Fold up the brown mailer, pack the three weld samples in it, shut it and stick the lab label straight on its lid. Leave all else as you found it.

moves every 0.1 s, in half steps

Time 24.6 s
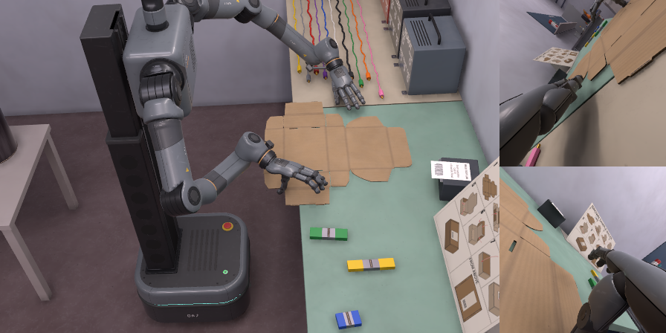C544 R514834565535585460578450462096t516463606i532630606m506631607r480630604e428786521 L563844686531592475481532593028t559397574i533357596m506347601r478356597e474759725

R526500503
R524498501
R506482496
R490464494e498484482
R488460514502496504500
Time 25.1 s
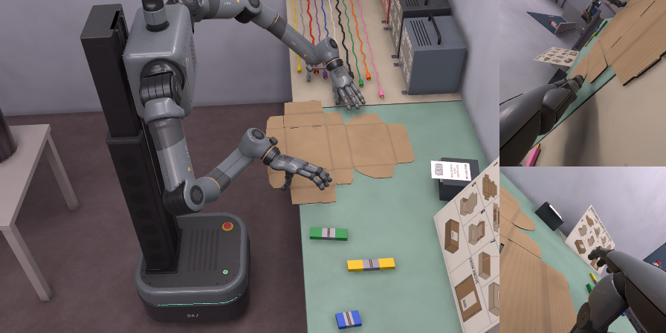C544 R516830565535585460578450462096t517463606i532630606m506631607r480630604e430785520 L563844686530592475481532593028t559397574i533357596m506347601r478356597e474759725

R495466544506490508500
R502484572510482514500
R504502590512478516500e527518527
R502510598514478516500e531520535
R500512598514478518500e531522537
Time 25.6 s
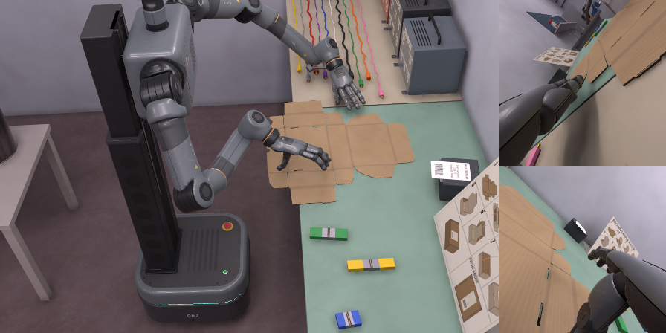C544 R516827585529592474589464471096t517463606i532630606m506631607r480630604e435789526 L563844686530592475481532593028t559397574i533357596m506347601r478356597e474759725

R500510600516476518500e529520539
R500510600516476516500e529518541
R498510598514476516500e529516543
R498510598514476518500e531516545
R498508600516476518500e531514547
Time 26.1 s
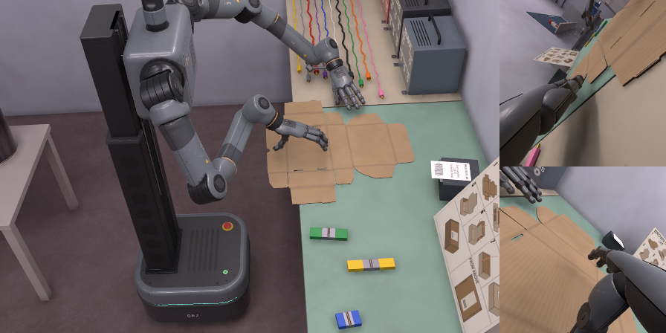C544 R516831616516599493598484491096t517463606i532630606m506631607r480630604e444794538 L563844686530592475481532593028t559397574i533357596m506347601r478356597e474759725

R498508594514478516500e527510545
R497504558510486510500e517506528
hold
hold
hold
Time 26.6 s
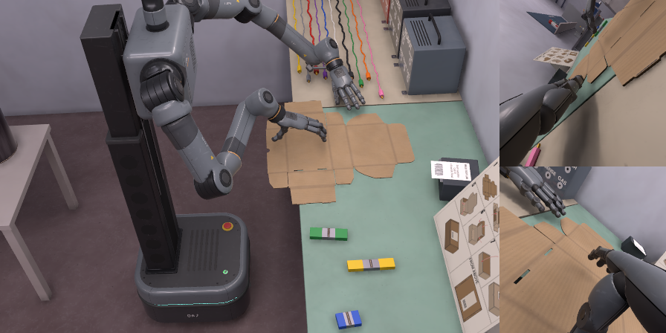C544 R515832626510600500599490498096t517463606i532630606m506631607r480630604e448795544 L563844686530592475481532593028t559397574i533357596m506347601r478356597e474759725

R500500500
hold
R498514502 L494502506500498502500
R492536502500498500500 L486506516500496506500
R490538502500498494500 L484506516500496506500
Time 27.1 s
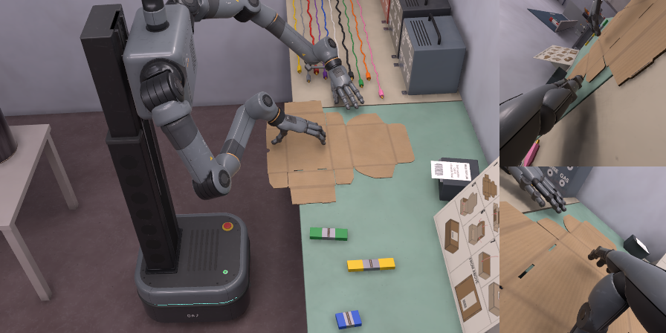C544 R514837626510599500599490499096t517463606i532630606m506631607r480630604e446796544 L561845689529593475478531592028t559397574i533357596m506347601r478356597e473759727

R492520502500498488500 L490504508500498504500
R496504500500500484500
R498500498500500482500
R498500498500500480500
R496500500500500480500
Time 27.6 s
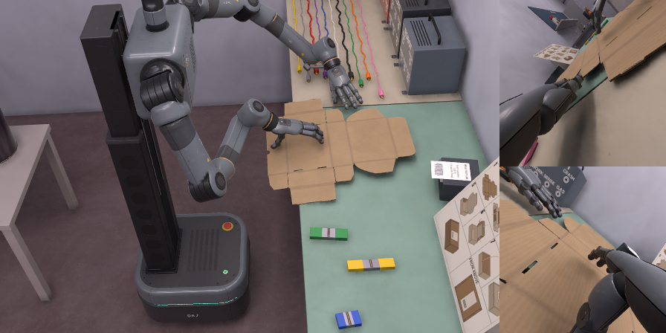C544 R514837626526596500596474499096t517463606i532630606m506631607r480630604e443797543 L561845689528593475477531592028t559397574i533357596m506347601r478356597e473759727

R496500500500500482500t499500500e496498494
R496500500500500482500
R496500500500500482500
R496502498502500482500
R496502500502500484500
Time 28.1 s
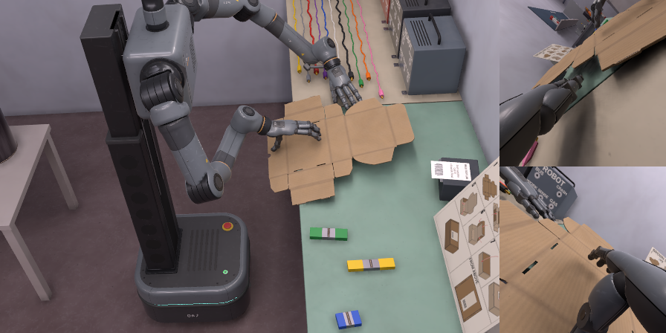C544 R513837627540592500592460499096t517463606i532630606m506631607r480630604e441797541 L561845689528593475477531592028t559397574i533357596m506347601r478356597e473759727

R498502500500500492500
hold
hold
R500500500500500496500 L506502484500506498500
R500500500500500490500 L511502466502514498500
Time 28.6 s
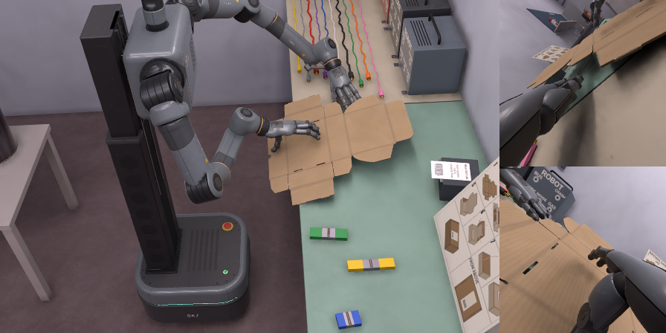C544 R513837627545589500589455499096t516463606i532630606m506631607r480630604e441797541 L561845687528593474480531593028t559397574i533357596m506347601r478356597e474759726

R498500498500500488500t501500500 L515504452502518498500
R498500498500500490500 L517504450500520498500
R500502500500500494500 L515502446500518496500
L513500446502516496500
L509502448500514498500
